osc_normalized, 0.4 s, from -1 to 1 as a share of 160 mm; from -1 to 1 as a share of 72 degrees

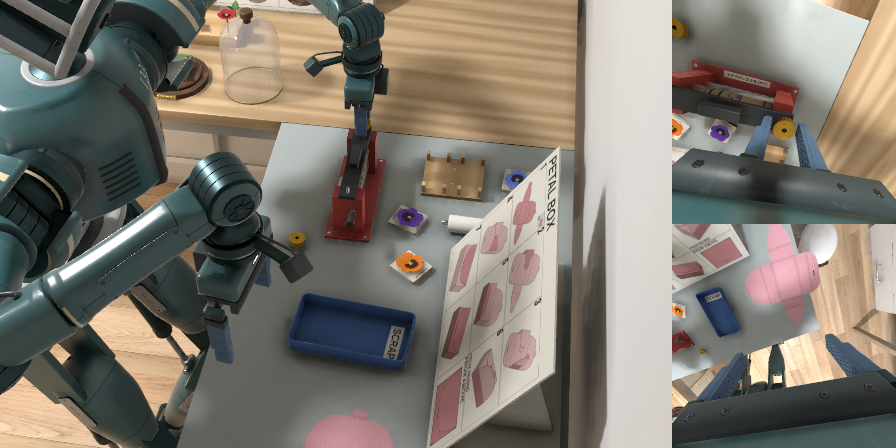R 407 -273 367, 0 0 -100, 0 -100 0, 110. L 354 375 116, 0 1 -100, -17 99 1, 34. Base. Camera 765 -936 1305, -23 65 -73, 95 31 -3

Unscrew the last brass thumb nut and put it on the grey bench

[0.000, 0.000, 0.000, 0.000, 0.000, 0.000, -1.00, 0.000, 0.000, 0.000, -0.002, -0.001, -0.337, 0.58, 0.000, 0.000, 0.000]
